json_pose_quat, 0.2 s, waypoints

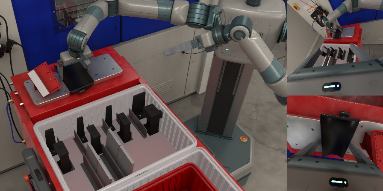R 393 -761 197, -24 -23 -94, 71 -71 -1, 128. L 499 -286 508, -8 -83 -56, -88 32 -34, 128. Camera 1586 -179 1286, -71 -14 -69, -24 97 4
{"right": {"position": [0.393, -0.761, 0.197], "rotation": [0.063, 0.910, 0.377, -0.159], "gripper": 0.128}, "left": {"position": [0.499, -0.286, 0.508], "rotation": [0.274, 0.440, -0.765, 0.382], "gripper": 0.128}}

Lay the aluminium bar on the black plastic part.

{"right": {"position": [0.395, -0.758, 0.239], "rotation": [0.071, 0.915, 0.368, -0.153]}, "left": {"position": [0.498, -0.286, 0.508]}}
